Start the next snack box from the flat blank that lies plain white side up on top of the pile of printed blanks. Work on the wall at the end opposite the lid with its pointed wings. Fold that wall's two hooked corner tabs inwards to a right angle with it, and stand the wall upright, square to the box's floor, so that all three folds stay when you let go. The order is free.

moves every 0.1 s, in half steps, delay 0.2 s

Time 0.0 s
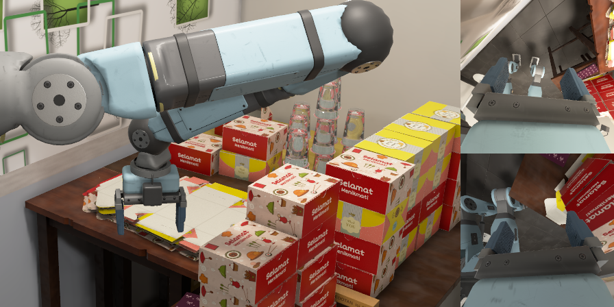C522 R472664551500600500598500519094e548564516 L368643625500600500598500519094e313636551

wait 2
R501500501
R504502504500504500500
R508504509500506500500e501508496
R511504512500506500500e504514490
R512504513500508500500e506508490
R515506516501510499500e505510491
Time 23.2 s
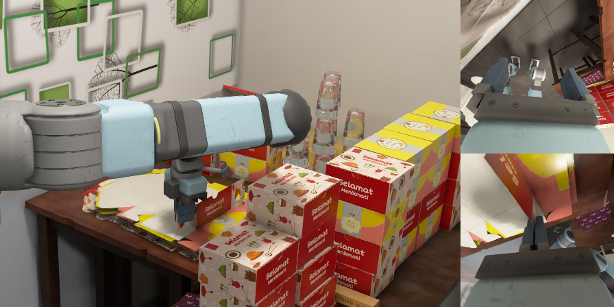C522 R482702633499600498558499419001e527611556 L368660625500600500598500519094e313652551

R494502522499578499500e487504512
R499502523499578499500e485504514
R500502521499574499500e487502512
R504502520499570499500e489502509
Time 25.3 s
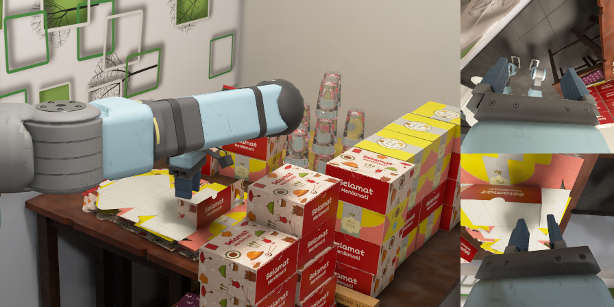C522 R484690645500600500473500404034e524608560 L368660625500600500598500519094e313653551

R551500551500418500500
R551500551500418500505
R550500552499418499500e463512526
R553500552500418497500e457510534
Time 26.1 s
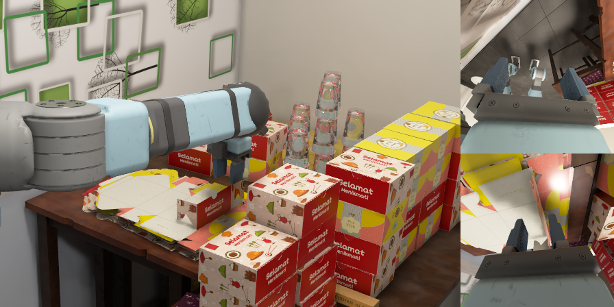C522 R507690668500600500582500443039e510613572 L368660625500600500598500519094e313652551

R507554507501516499500
R503548503
R500530500
hold
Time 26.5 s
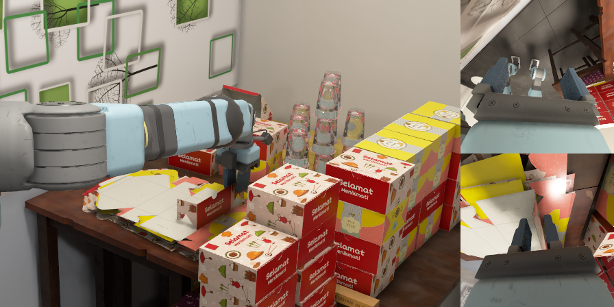C522 R511700671500600500583500444026e499622577 L368660626500600500598500519094e313653551

hold
hold
R503500500500500500493
R504500498500498500500
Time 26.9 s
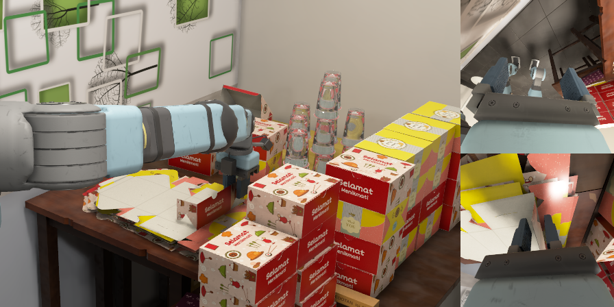C522 R511702671500600500583500444026e496624578 L368660625500600500598500519094e313653551

R501500499501494499500
R497498500504486496493
R493498502503468497500
R490500502500452500495
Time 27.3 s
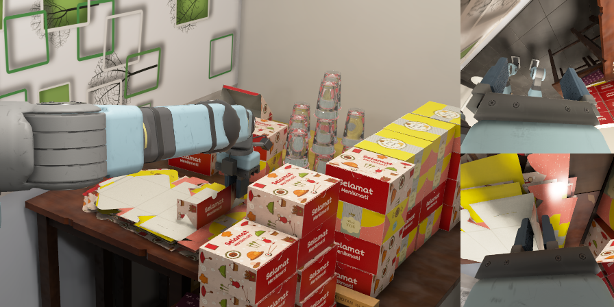C522 R511702671501600501585499447013e497624577 L368660626500600500598500519094e313653551

R486502504500440500500e497496503
R485500502499430499497e497494503
R483498501499426499500e500496500
R483500498499424499500e504498498
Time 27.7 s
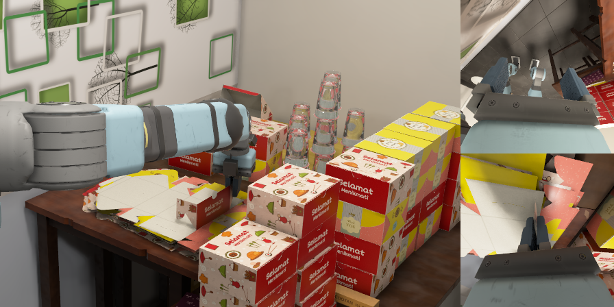C522 R509702672502600502599499484001e499623577 L368660626500600500598500519094e313653551

R484502497500422497500e510496498
R486502495500424497500
R488500492499428499500
R490502491499432499500
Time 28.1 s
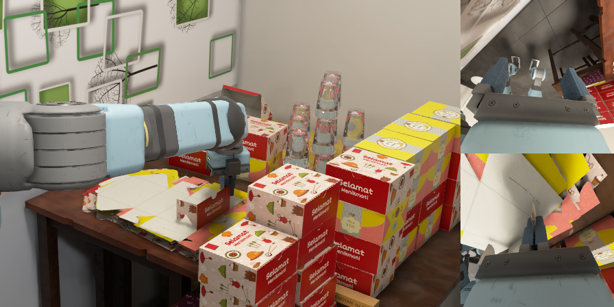C522 R505702671502600502591497541001e500622576 L368660626500600500598500519094e313653551

R491502492499442499500
R493502493499454499500
R497502495501474499500
hold
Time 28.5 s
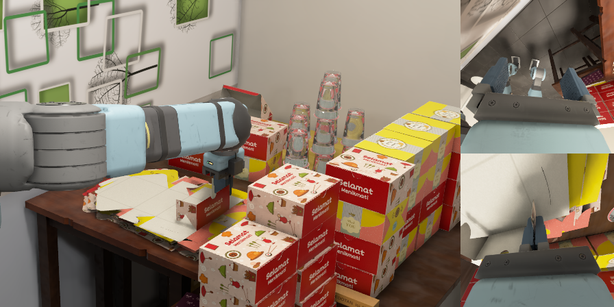C522 R503702670502600501562498579001e502622575 L368660625500600500598500519094e313653551

R501500501500498500500
hold
hold
R501500499501502501523
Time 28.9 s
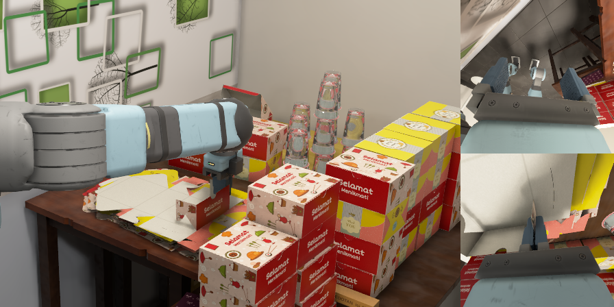C522 R503702669502600501555498584001e503622574 L368660625500600500598500519094e313653551

R500498500500502500527
R501482501499500501500
R500460503497500503535e508476499
R501434501499500501500e520458496
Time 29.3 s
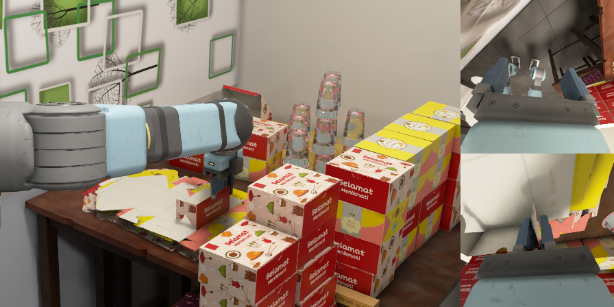C522 R503702669501600501556499583025e503622574 L368660625500600500598500519094e313653551

R499416501500500500532
R500404500
R500404500500500500523
R500418500
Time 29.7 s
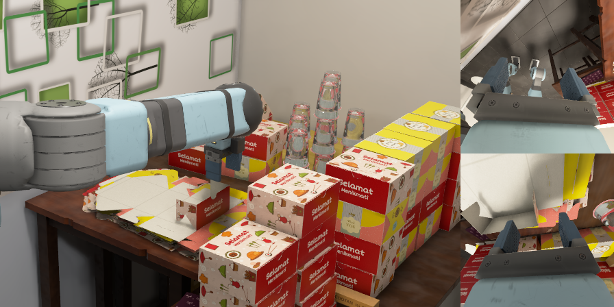C522 R503686669500600500556500583079e507614573 L368660625500600500598500519094e313652551

R499440499
R500470500
R500492500
Re499490501
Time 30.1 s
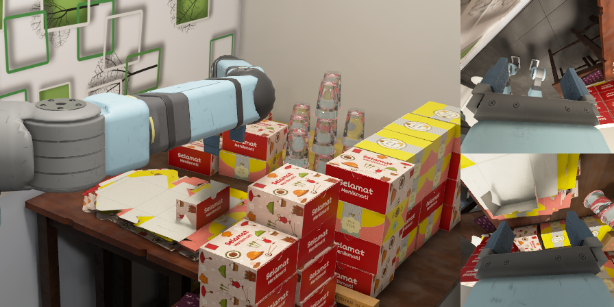C522 R503670669500600501556499583094e512606571 L368660625500600500598500519094e313653551

hold
hold
hold
hold
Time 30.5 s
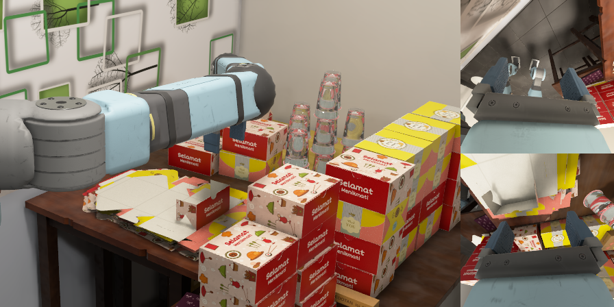C522 R503670669500600500556500583094e512605571 L368660625500600500598500519094e313652551

hold
hold
hold
hold
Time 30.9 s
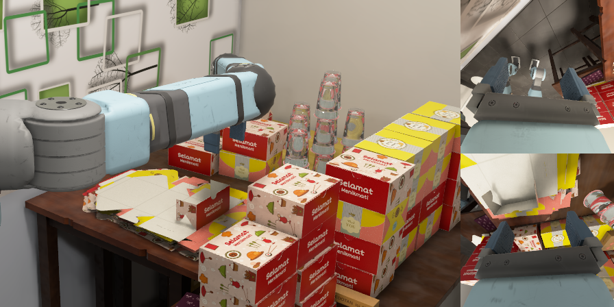C522 R503670669500600500556500583094e512605571 L368660626500600500598500519094e313652551

hold
hold
hold
hold
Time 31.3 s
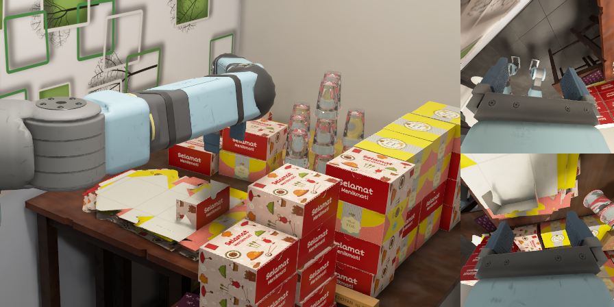C522 R503670669500600500556500583094e512605571 L368660626500600500598500519094e313652551

done
